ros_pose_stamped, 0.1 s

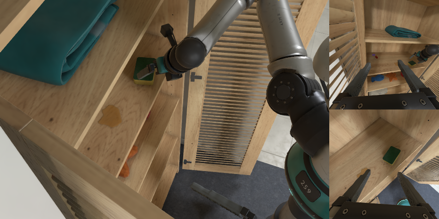R 247 -471 150, 17 -55 -82, -98 1 -22, 80. L 385 -13 351, 44 -85 -29, -83 -50 22, 80. Camera 497 167 969, -23 -52 -83, -91 41 -1
right_pose: {position: {x: 0.2470, y: -0.4710, z: 0.1496}, orientation: {x: 0.648, y: -0.699, z: 0.273, w: 0.128}}
right_gripper: {position: 0.0800}
left_pose: {position: {x: 0.3848, y: -0.0130, z: 0.3506}, orientation: {x: 0.730, y: -0.336, z: 0.468, w: 0.368}}
left_gripper: {position: 0.0800}

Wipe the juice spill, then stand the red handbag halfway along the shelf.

right_pose: {position: {x: 0.2409, y: -0.5056, z: 0.1099}, orientation: {x: 0.609, y: -0.740, z: 0.254, w: 0.133}}
left_pose: {position: {x: 0.3850, y: -0.0136, z: 0.3503}, orientation: {x: 0.730, y: -0.336, z: 0.468, w: 0.368}}
